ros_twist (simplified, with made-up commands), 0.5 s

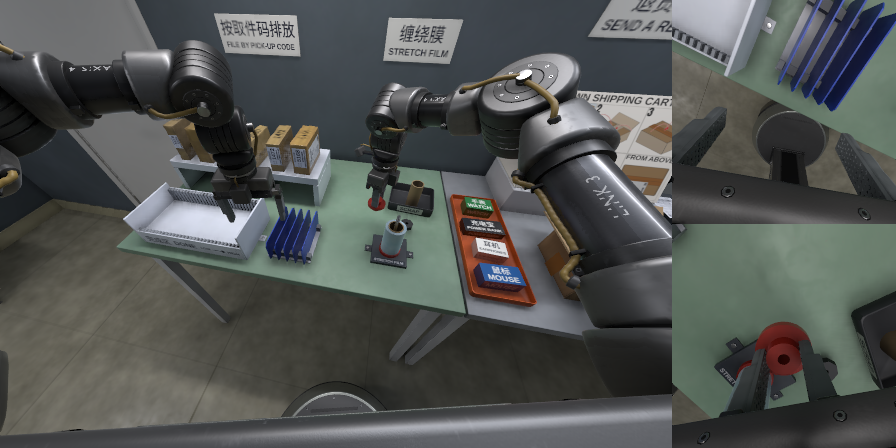R 650 -159 129, 1 0 -100, 84 -55 1, 31. L 513 168 212, 0 0 -100, 0 -100 0, 110. Base. Camera 129 -4 596, 67 -3 -74, -5 -100 0

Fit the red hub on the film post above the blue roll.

right_twist: {linear: {x: -0.136, y: -0.043, z: 0.152}, angular: {x: 0.00, y: 0.00, z: 0.43}}
right_gripper: {position: 0.021}
left_twist: {linear: {x: 0.000, y: 0.000, z: 0.000}, angular: {x: 0.00, y: 0.00, z: 0.00}}
left_gripper: {position: 0.110}
cmd_vel: {linear: {x: 0.000, y: 0.000}, angular: {z: 0.000}}
